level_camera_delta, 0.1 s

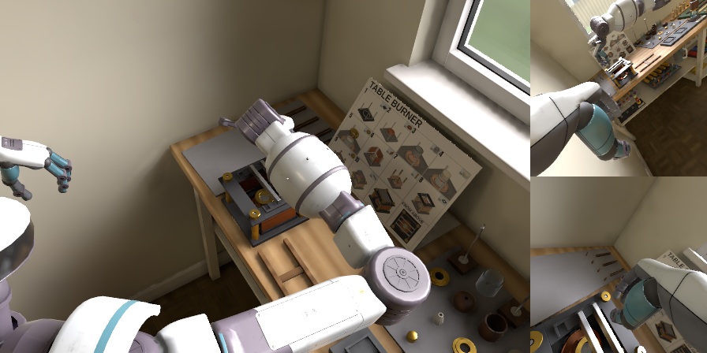R 30 927 906, 4 100 2, 47 -4 88, 22, tips 22 37 153, 33 79 155, 9 79 155. L -521 845 712, 1 100 1, -93 1 -36, 58, tips 21 -19 153, 30 -97 154, 6 -97 155. Base. Camera 1100, 0 75 66, 100 0 0

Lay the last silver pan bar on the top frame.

R506501510500480501501t500500500i500500500m500500500 L500500500500500500499t500500500i501500500m500500499 B500500500
